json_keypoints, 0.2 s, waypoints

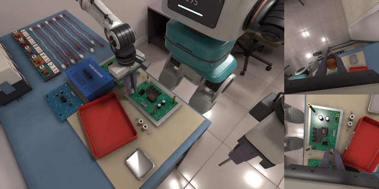R 394 -51 66, 0 0 -100, 100 0 0, 16. L 406 362 253, 0 0 -100, 98 -18 0, 29. Base. Camera 615 302 614, -35 -45 -82, -74 67 -5
{"right": {"points": [393.5, -50.6, 186.1, 375.7, -50.6, 66.1, 411.5, -50.8, 66.1]}, "left": {"points": [406.7, 362.5, 372.9, 430.1, 358.1, 252.8, 382.1, 366.7, 253.0]}, "base": [0.0, 0.0, 0.000]}

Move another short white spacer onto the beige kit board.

{"right": {"points": [393.7, -50.4, 216.9, 383.6, -50.5, 96.9, 403.6, -50.6, 96.9]}, "left": {"points": [406.7, 362.5, 373.0, 416.1, 360.6, 252.9, 396.3, 364.1, 253.0]}, "base": [-0.2, 0.0, 0.000]}
